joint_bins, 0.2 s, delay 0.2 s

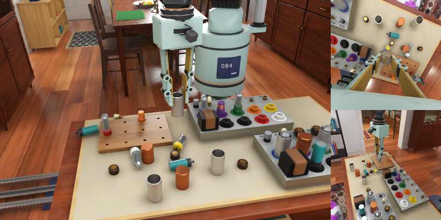R joints 30 37 104 0 38 139, 695 -378 203, 2 -2 -100, 20 -98 2, 38. Torso joints 154. Base. Camera 1454 -517 617, -85 11 -52, 15 99 -3

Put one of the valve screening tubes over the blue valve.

123 117 145 128 124 135 43 128 128 128 128
